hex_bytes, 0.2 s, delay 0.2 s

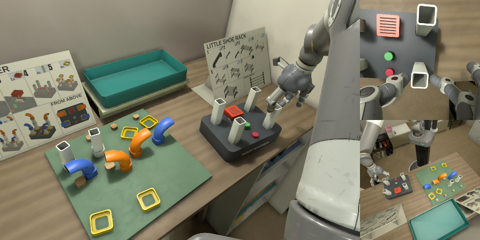R 408 530 674, -7 99 13, 86 -1 51, 36, tips 0 -31 175, 30 96 175, 0 28 178, -30 98 175. Camera 706, 5 69 73, 100 -8 0

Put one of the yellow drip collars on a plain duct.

83E7666278008008008B28008008008008787AB80080080080086D7AE
